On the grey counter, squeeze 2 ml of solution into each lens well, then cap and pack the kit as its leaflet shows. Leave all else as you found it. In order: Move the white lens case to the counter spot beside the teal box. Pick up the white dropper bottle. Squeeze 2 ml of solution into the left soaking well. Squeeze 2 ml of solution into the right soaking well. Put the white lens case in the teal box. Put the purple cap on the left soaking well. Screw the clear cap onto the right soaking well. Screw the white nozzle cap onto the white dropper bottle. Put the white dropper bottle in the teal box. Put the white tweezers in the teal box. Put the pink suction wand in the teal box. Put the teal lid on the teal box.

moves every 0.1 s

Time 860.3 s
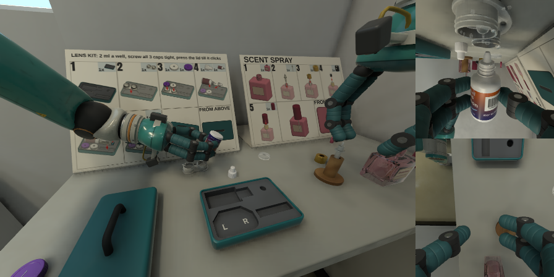C526 R559521295500600500472500596032t500475645i512524647m488524647e627444271 L502538321596527511489500599026t500522645i512479646m488479646e416465277 E486526

hold
hold
hold
hold
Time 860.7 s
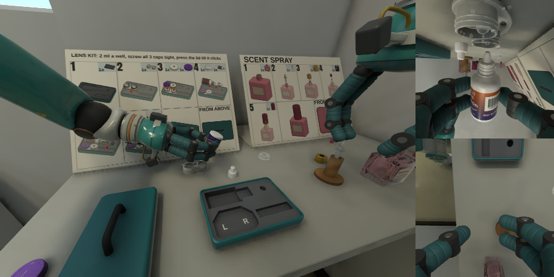C526 R559521295500600500472500596032t500475645i512524647m488524647e627444271 L502538321596527511489500599026t500522645i512479646m488479646e416465277 E486526

hold
hold
hold
hold
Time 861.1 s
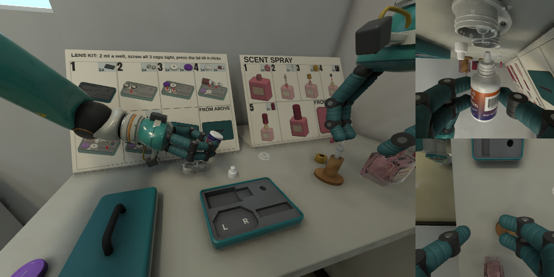C526 R559521295500600500472500596032t500475645i512524647m488524647e627444271 L502538321596527511489500599026t500522645i512479646m488479646e416465277 E486526

hold
hold
hold
hold
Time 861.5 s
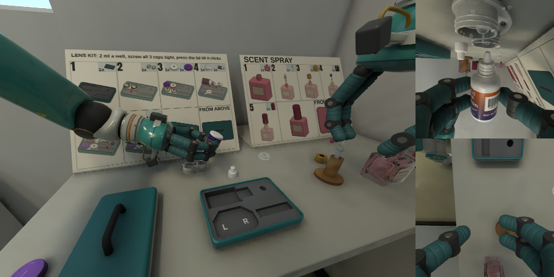C526 R559521295500600500472500596032t500475645i512524647m488524647e627444271 L502538321596527511489500599026t500522645i512479646m488479646e416465277 E486526

hold
hold
hold
hold
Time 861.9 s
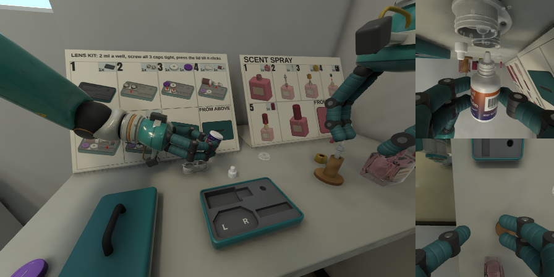C526 R559521295500600500472500596032t500475645i512524647m488524647e627444271 L502538321596527511489500599026t500522645i512479646m488479646e416465277 E486526

hold
hold
hold
hold
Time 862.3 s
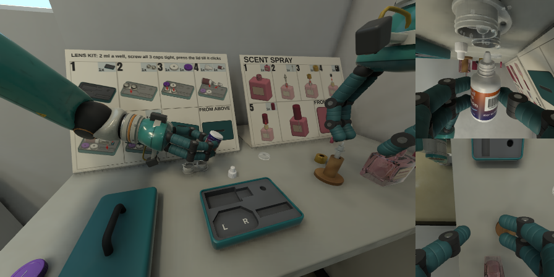C526 R559521295500600500472500596032t500475645i512524647m488524647e627444271 L502538321596527511489500599026t500522645i512479646m488479646e416465277 E486526

hold
hold
hold
hold
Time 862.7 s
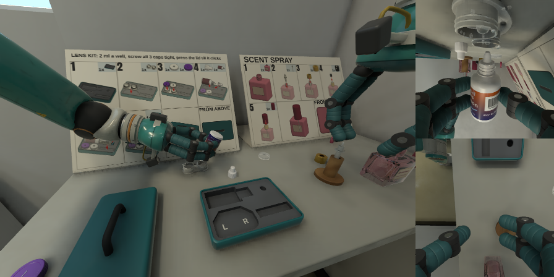C526 R559521295500600500472500596032t500475645i512524647m488524647e627444271 L502538321596527511489500599026t500522645i512479646m488479646e416465277 E486526

hold
hold
hold
hold
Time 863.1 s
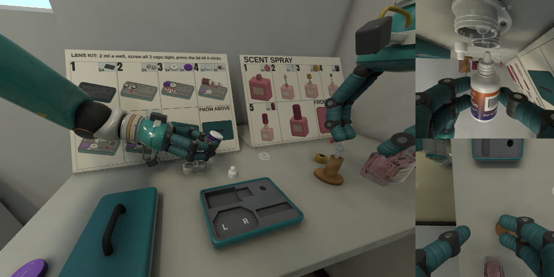C526 R559521295500600500472500596032t500475645i512524647m488524647e627444271 L502538321596527511489500599026t500522645i512479646m488479646e416465277 E486526

hold
hold
hold
hold
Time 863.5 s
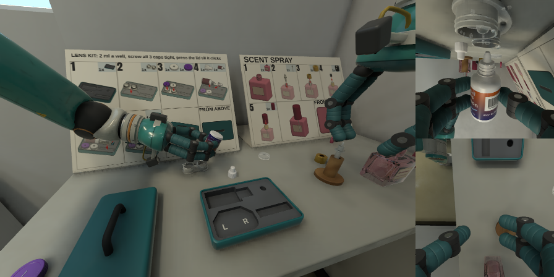C526 R559521295500600500472500596032t500475645i512524647m488524647e627444271 L502538321596527511489500599026t500522645i512479646m488479646e416465277 E486526

hold
hold
hold
hold
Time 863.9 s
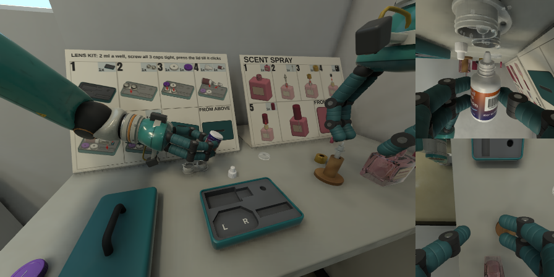C526 R559521295500600500472500596032t500475645i512524647m488524647e627444271 L502538321596527511489500599026t500522645i512479646m488479646e416465277 E486526

hold
hold
hold
hold
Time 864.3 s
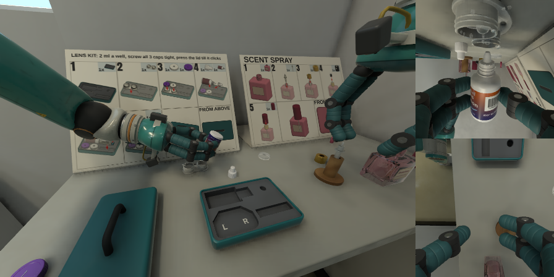C526 R559521295500600500472500596032t500475645i512524647m488524647e627444271 L502538321596527511489500599026t500522645i512479646m488479646e416465277 E486526

hold
hold
hold
hold
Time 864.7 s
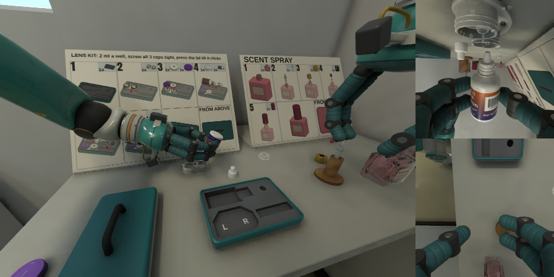C526 R559521295500600500472500596032t500475645i512524647m488524647e627444271 L502538321596527511489500599026t500522645i512479646m488479646e416465277 E486526

hold
hold
hold
hold
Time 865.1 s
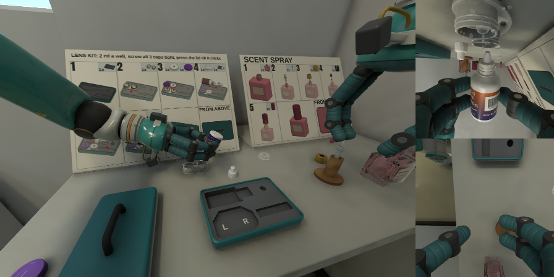C526 R559521295500600500472500596032t500475645i512524647m488524647e627444271 L502538321596527511489500599026t500522645i512479646m488479646e416465277 E486526

hold
hold
hold
hold
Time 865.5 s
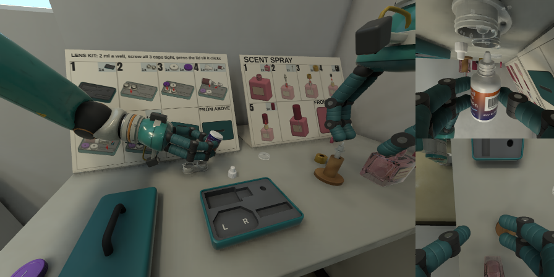C526 R559521295500600500472500596032t500475645i512524647m488524647e627444271 L502538321596527511489500599026t500522645i512479646m488479646e416465277 E486526

hold
hold
hold
hold
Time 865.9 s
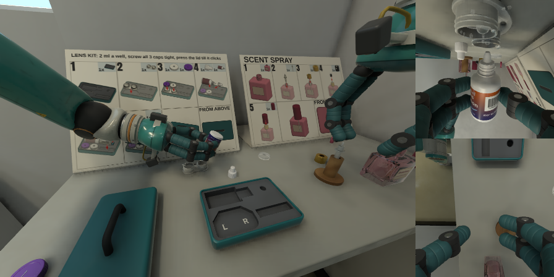C526 R559521295500600500472500596032t500475645i512524647m488524647e627444271 L502538321596527511489500599026t500522645i512479646m488479646e416465277 E486526

hold
hold
hold
hold
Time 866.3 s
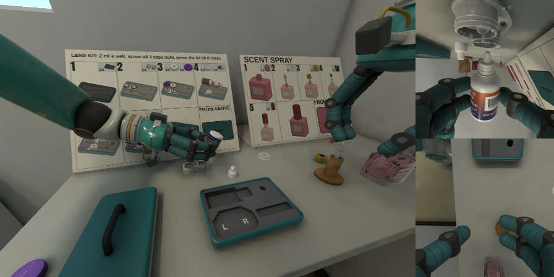C526 R559521295500600500472500596032t500475645i512524647m488524647e627444271 L502538321596527511489500599026t500522645i512479646m488479646e416465277 E486526

hold
hold
hold
hold
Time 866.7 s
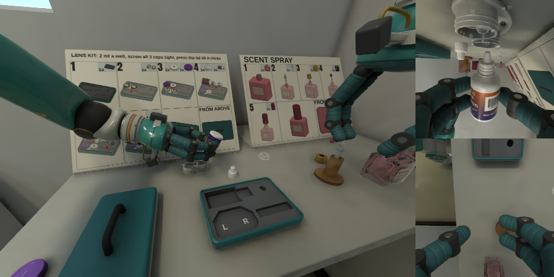C526 R559521295500600500472500596032t500475645i512524647m488524647e627444271 L502538321596527511489500599026t500522645i512479646m488479646e416465277 E486526

hold
hold
hold
hold
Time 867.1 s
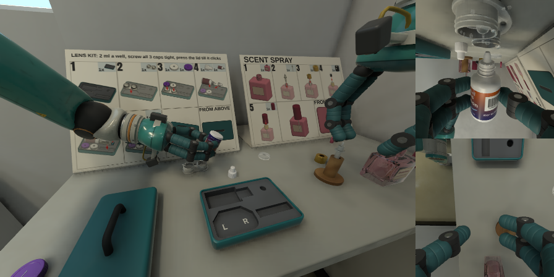C526 R559521295500600500472500596032t500475645i512524647m488524647e627444271 L502538321596527511489500599026t500522645i512479646m488479646e416465277 E486526

hold
hold
hold
hold
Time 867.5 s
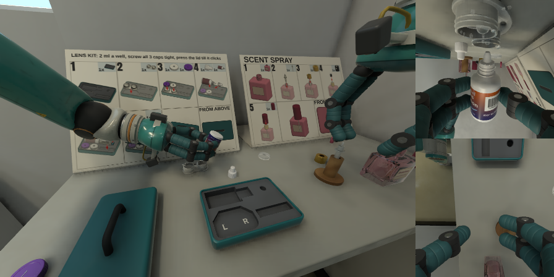C526 R559521295500600500472500596032t500475645i512524647m488524647e627444271 L502538321596527511489500599026t500522645i512479646m488479646e416465277 E486526

hold
hold
hold
hold
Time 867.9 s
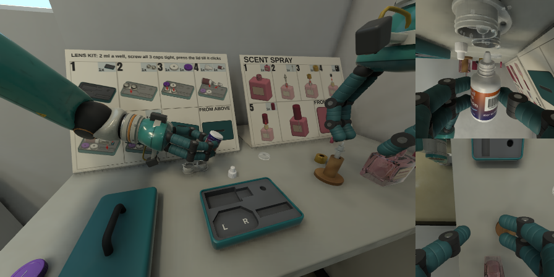C526 R559521295500600500472500596032t500475645i512524647m488524647e627444271 L502538321596527511489500599026t500522645i512479646m488479646e416465277 E486526

hold
hold
hold
hold
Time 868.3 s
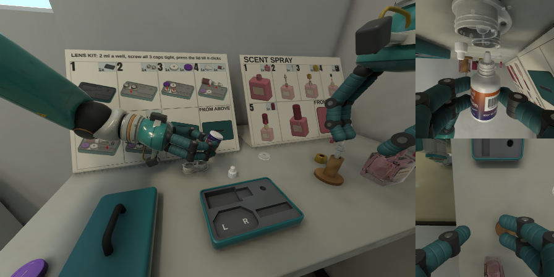C526 R559521295500600500472500596032t500475645i512524647m488524647e627444271 L502538321596527511489500599026t500522645i512479646m488479646e416465277 E486526

hold
hold
hold
hold
